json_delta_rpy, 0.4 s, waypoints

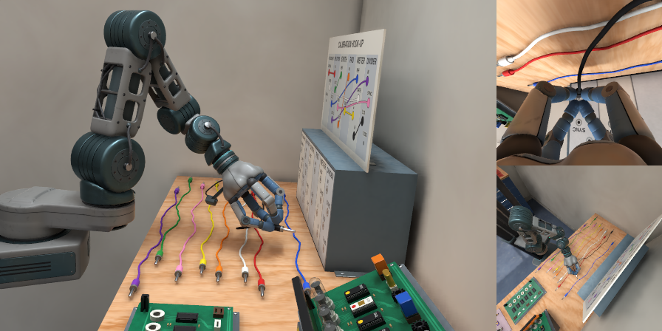R 564 -154 80, 52 -54 -66, 84 15 53, 9, tips 0 -18 156, 17 0 156, 0 9 152, -9 0 152. Base. Camera 87 -1054 447, 40 89 -23, 92 -39 6

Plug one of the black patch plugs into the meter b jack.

{"arm": {"position": {"x": 28.5, "y": 15.9, "z": -12.7}, "rotation": {"roll": 0.4, "pitch": 0.5, "yaw": 20.0}, "grip": 0.00, "thumb": {"thumb_x": 0.0, "thumb_y": 15.7, "thumb_z": -8.9}, "index": {"index_x": -25.7, "index_y": 0.0, "index_z": -15.9}, "middle": {"middle_x": 0.0, "middle_y": -14.6, "middle_z": -9.8}, "ring": {"ring_x": 14.7, "ring_y": 0.0, "ring_z": -9.8}}, "base": {"forward": 0.9, "left": 0.0, "turn_left": 0.0}}
